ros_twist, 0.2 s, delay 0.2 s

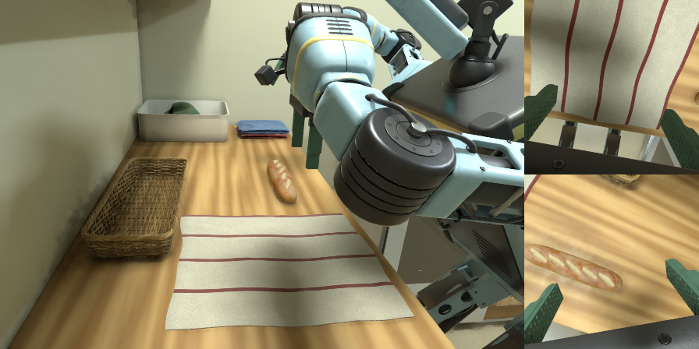R 389 -434 270, 48 5 -87, 53 -81 25, 110. L 432 -2 227, 0 0 -100, 0 -100 0, 110. Base. Camera 596 616 429, -13 -92 -37, -99 12 5

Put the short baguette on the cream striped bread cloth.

right_twist: {linear: {x: -0.012, y: 0.028, z: -0.129}, angular: {x: 0.04, y: 0.28, z: 0.41}}
right_gripper: {position: 0.110}
left_twist: {linear: {x: 0.000, y: 0.000, z: 0.000}, angular: {x: 0.00, y: 0.00, z: 0.00}}
left_gripper: {position: 0.110}
cmd_vel: {linear: {x: 0.000, y: 0.000}, angular: {z: 0.00}}
